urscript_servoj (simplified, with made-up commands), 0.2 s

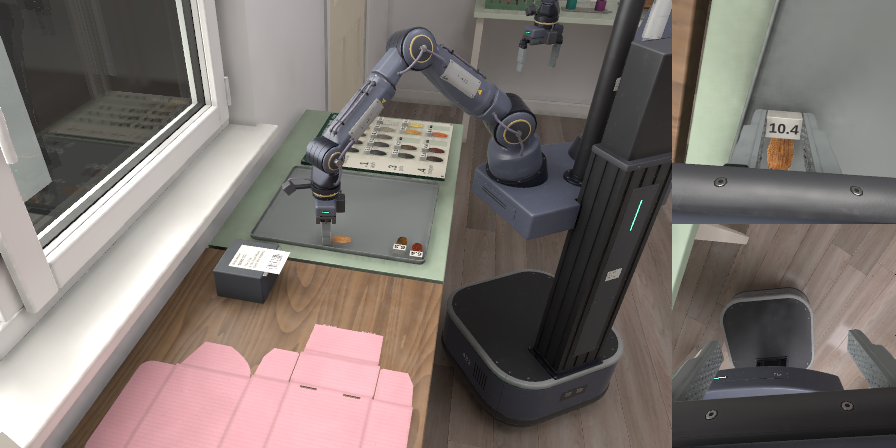R joints -25 11 5 106 -19 74 37, 361 -108 241, 0 0 -100, 0 -100 0, 110. L joints 75 35 -30 76 24 54 -39, 30 713 20, 0 0 -100, 94 -34 0, 29. Torso joints 430. Base. Camera -992 1068 815, 77 -29 -58, -35 -94 0
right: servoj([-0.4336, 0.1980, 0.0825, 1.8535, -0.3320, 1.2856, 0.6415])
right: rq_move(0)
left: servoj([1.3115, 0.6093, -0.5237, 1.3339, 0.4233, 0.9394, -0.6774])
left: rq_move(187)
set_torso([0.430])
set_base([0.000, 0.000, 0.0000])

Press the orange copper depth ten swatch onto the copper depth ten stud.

left: servoj([1.2988, 0.5778, -0.5347, 1.3339, 0.4058, 0.9690, -0.6645])
left: rq_move(210)
set_base([0.000, 0.000, 0.0001])
